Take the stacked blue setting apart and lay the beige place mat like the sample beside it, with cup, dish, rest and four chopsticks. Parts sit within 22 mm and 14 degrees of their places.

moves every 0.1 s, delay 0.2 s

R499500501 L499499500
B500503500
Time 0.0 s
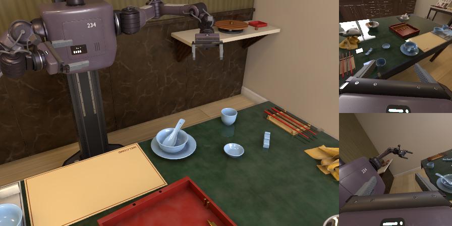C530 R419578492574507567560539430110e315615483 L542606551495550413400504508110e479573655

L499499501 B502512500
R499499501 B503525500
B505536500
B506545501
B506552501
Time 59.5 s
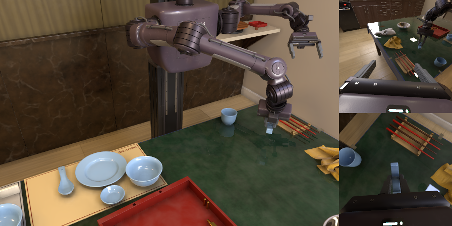C530 R596648479516590541593500464021e514561477 L655606553495550413400503508110e592573657

R471496487502516502500
R468496485502518503500
R468497485502518503500
R468497486502518502500
R468497486502519502500
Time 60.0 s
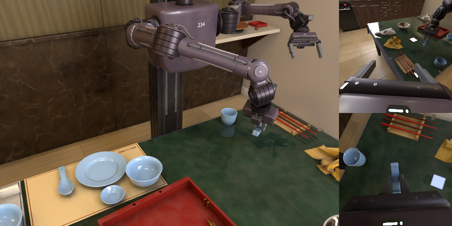C530 R583647472524589538580505440021e497560466 L655606553495550413400503508110e592573657

R468498485501519502500
R468498484501518502500
R468498484501518501500
R468499484501519501500
R468499485501519501500
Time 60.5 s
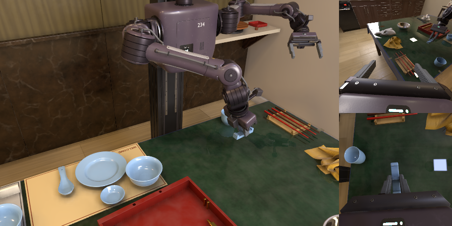C530 R565646464533589530553509416021e473562460 L655606553495550413400503508110e592573657

R468499484501518501500
R468499484501518500500
R468499484500519500500
R468499484500519501500
R469499484500519501500
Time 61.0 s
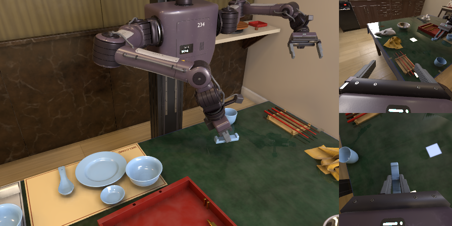C530 R548645455541589518519511403021e451565461 L655606553495550413400503508110e592573657

R469500484499519501500
R468500484498518501500
R468500484498518502500
R468500484498519502500
R468500484498518502500
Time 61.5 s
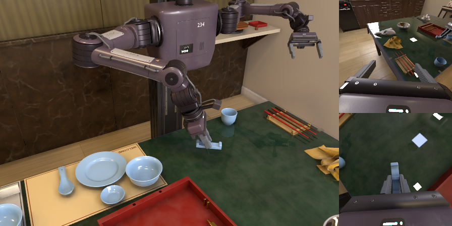C530 R531645446543590501483509402021e433567467 L655606553495550413400503508110e592573657

R468499484497518502500
R469499484497519502500
R469499484497519503500
R468500485497518503500
R468500485497518502500e487498511
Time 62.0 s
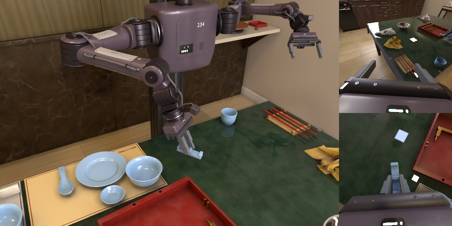C530 R514646437536592483449504414021e421569474 L655606553495550413400503508110e593573657

R468499485497518502500
R467499485497519502500
R467500485497519503500
R468499485497518503500
R467499485497518502500
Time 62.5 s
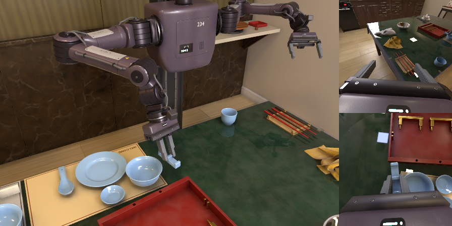C530 R496646428523592467422497437021e414569480 L655606553495550413400503508110e593573657

R467499486497519502500
R467500486498519502500
R467500486498518502500
R466499486498519502500
R466499486498519501500
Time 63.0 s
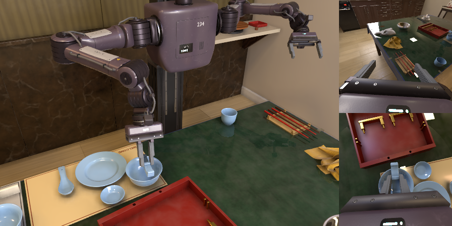C530 R478646420505590458405491469021e411570483 L655606553495550413400503508110e593573657

R466499486499519500500
R466499487499519500500
R466499487499519500500
R466499487500519500500
R466499487500518500500
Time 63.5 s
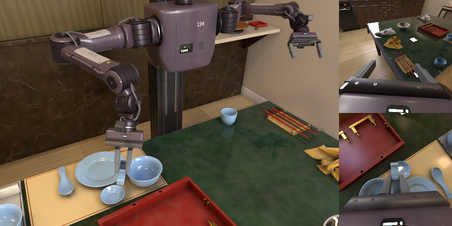C530 R459645412488589457401489505021e409571485 L655606553495550413400504508110e593573657

R466500487499518499500
R466500487499519499500e504497497
R466499487499519499500e505496495
R467498487498519499500e505497495
R466499488498519499500
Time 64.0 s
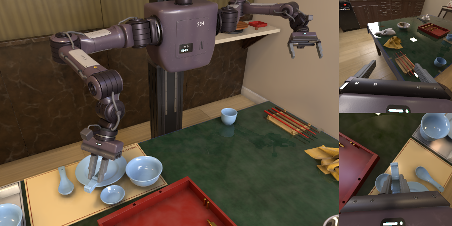C530 R440646404475590463409491540021e410571484 L655606553495550413400504508110e593573657

R466499487498518498500
R467500487498518498500
R467499487497519499500
R468499487497518499500
R469500488498518498500
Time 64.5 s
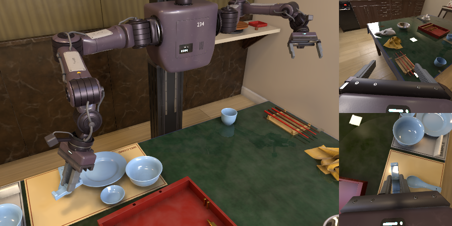C530 R422646396466589471429495570021e413570481 L655606553495550413400504508110e593573657

R473508490498515498500
R480520493498511499500
R487530496499507500500
R495535499
R500531501
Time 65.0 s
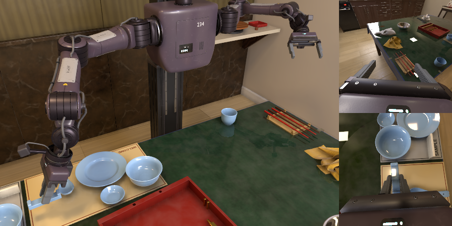C530 R407652391461590478451500587021e419571476 L655606553495550414400504508110e593573657

R500520501
R500510501499500499510
R500503501499500499509
R500499501500500500500
hold
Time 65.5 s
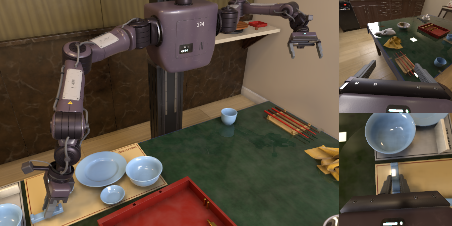C530 R407665390461590478452500588021e422576473 L655606553495550414400504508110e592573657

hold
hold
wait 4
R503492503
R505484504
R507470505
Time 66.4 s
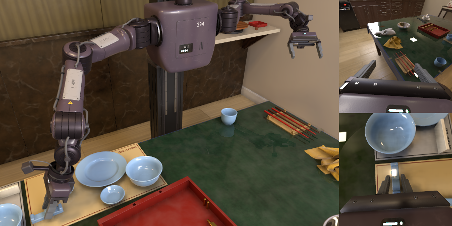C530 R407664390461590479452500588030e422576473 L655606553495550414400504508110e593573657

R508460506500499500540e493485506
R514462506500496500540
R520472508500492500540
R529484511501488500540
R535493514501484501540
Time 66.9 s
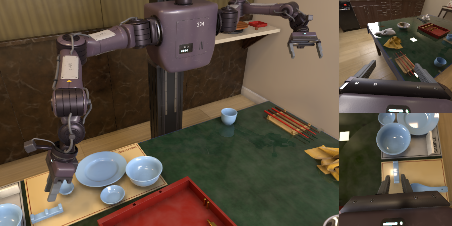C530 R413647393462590477448500585037e418570477 L655606553495550413400504508110e592573657

R539497514501482501529
R540498514501482500500
R540498515501482500500
R540498516500482500500
R540498517500481500500
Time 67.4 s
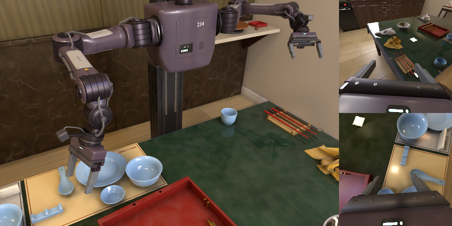C530 R433644400470590467424499565088e413570481 L655606553495550414400504508110e593573657

R539498517501481500500
R538497517501482500500
R538497518501482500500
R537498520501482500500
R537498520500482499500e502496498
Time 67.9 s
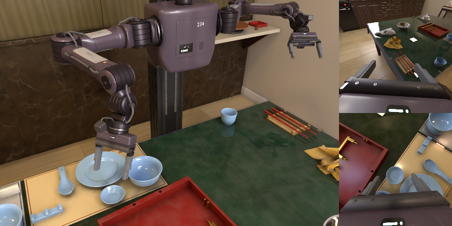C530 R455643409483590459406498534088e411570483 L655606553495550414400504508110e593573657

R536498521500481499500
R535497521500481499500
R534498522501482500500
R535498523501482500500
R534498524501482500500
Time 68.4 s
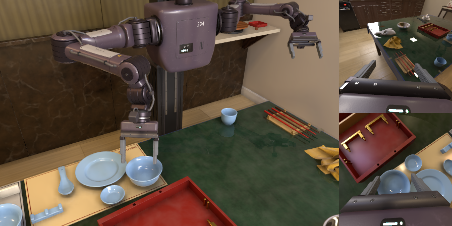C530 R476642420498590456400498499088e412569483 L655606553495550413400503508110e593573657

R533497524500482499500
R533497525500481499500
R532498526501481499500
R531498527501482499500e508496493
R530498527500482500500e511494491
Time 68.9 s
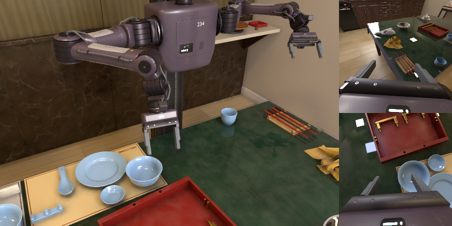C530 R495641433514590459407498464088e414569480 L655606553495550413400503508110e593573657

R530497528500482500500
R530497529501482499500
R529498530501481499500
R528498530501481500500
R527498531501482500500
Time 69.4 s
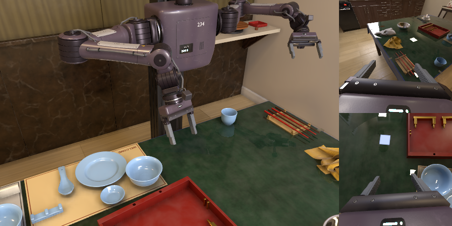C530 R513640449527590467425499434088e420567475 L655606553495550413400503508110e593573657

R527497532500482499500e516494490
R526497533500481499500
R525497533501482500500
R524498534501482500500
R524498534500481500500
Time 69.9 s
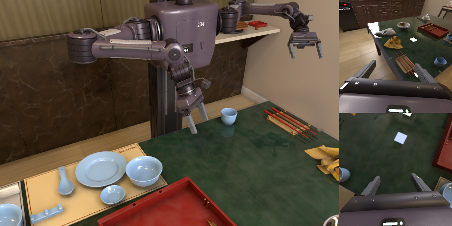C530 R528639466537591479452499412088e429565469 L655606553495550413400503508110e593573657

R524498535500481500500
R523498536501482500500
R522498537501482500500e533493492
R521498537500482500500
R520497537500482500500
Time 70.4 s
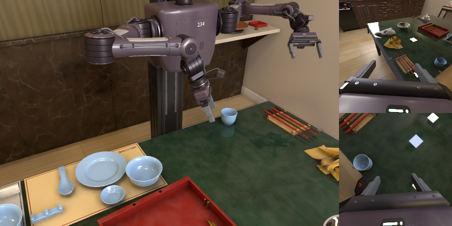C530 R542638486541591494486500401088e444563463 L655606553495550413400503508110e593573657

R520497538500482500500
R520499538500482500500
R520504536500483500500
R518516529500486500500
R515526521500491500500
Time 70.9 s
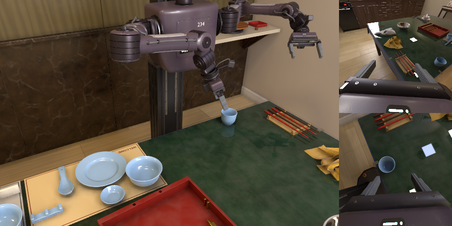C530 R554637506540591508521500402088e464561460 L655606553495550413400503508110e592573657

R510525511500496500500
R505518504
R500509501500500499500
hold
hold
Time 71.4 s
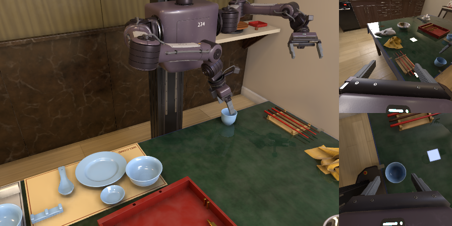C530 R561649514538592513532500405088e478567460 L655606553495550414400503508110e592573657

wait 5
R499499500
hold
hold
hold
R502506501e506500501
R505513501
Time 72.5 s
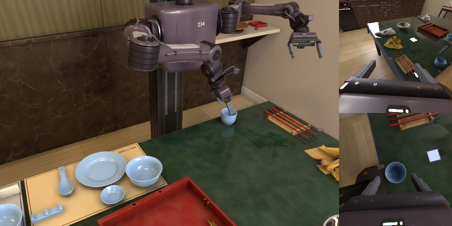C530 R560649514539591513532500405088e478568460 L655606553495550413400503508110e592573657

R507518502
R508520503
R507518503
R505513502
R502507501
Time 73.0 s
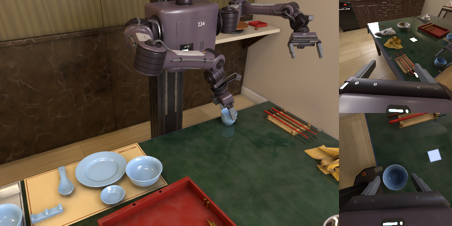C530 R564657515538591513532500405088e482571460 L655606553495550413400503508110e592573657

hold
hold
R499499501500500500472
hold
hold
hold
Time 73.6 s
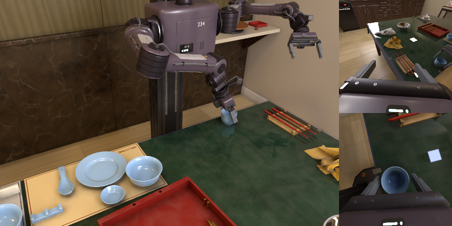C530 R566660515538591513532500405088e484574461 L655606553495550413400503508110e592573657

hold
hold
R499498500
R499492500
R499483500
R498471501
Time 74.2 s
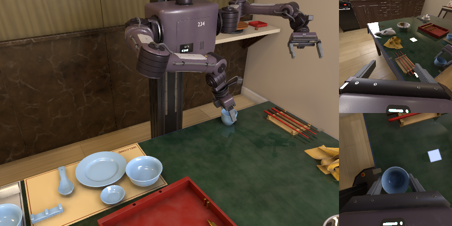C530 R566659515538591513532500405068e484574461 L655606553495550413400503508110e592573657

R498462501
R499467500
R499478500
R499489500
hold
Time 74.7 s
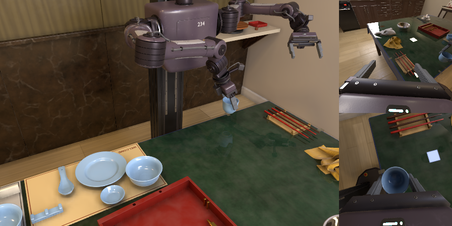C530 R566644515538591513532500405068e483565461 L655606553495550413400503508110e592573657

R499499501
hold
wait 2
R494499494500502500500
R488498486500506500500
R480497475500511499500
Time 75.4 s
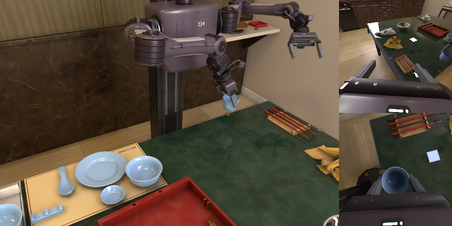C530 R565642515538591513532500405068e482564461 L655606553495550413400503508110e592573657

R472496464500514499500e459497497
R468496458500517500500e453495499
R466496457500518500500
R465497457500518500500
R464497457500519500500
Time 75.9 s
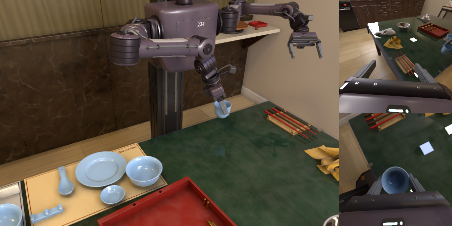C530 R552641497541591503507500400068e464563459 L655606553495550413400503508110e592573657

R464497457500519500500
R463498458500518500500
R462499459500518500500
R461499459499519500500e463501520
R461499460499519501500
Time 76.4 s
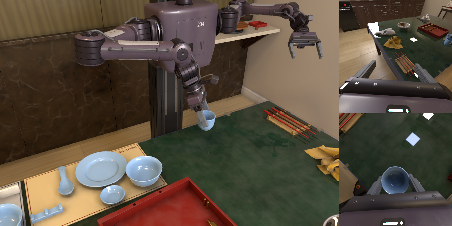C530 R532640473540591489472501404068e436565466 L655606553495550413400503508110e592573657

R460499461500519501500
R459500461500519500500
R459500462500519500500
R458499463500518500500
R458499464499518500500
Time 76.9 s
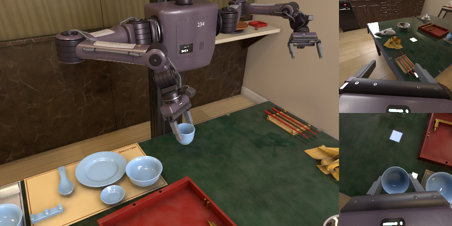C530 R511640451532591475439500421068e417568478 L655606553495550413400503508110e593573657

R457499465499519500500
R456499465500519500500
R456499465500519500500
R455500466500519500500
R454499468499518500500
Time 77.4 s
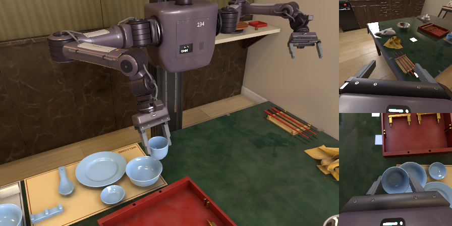C530 R487640431522591466415500447068e407571488 L655606553495550413400503508110e593573657

R454499469499518500500
R454499470500519500500
R453499470500519500500
R453500471500518501500
R452500472500518501500
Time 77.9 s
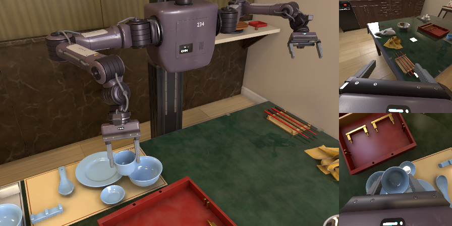C530 R461640413509591460402501480068e404572493 L655606553495550413400504508110e593573657

R453500472499518500500
R455503474499517500500
R466515481499514500500
R478527488500509500500e505499493
R489533494500504501500e505500492
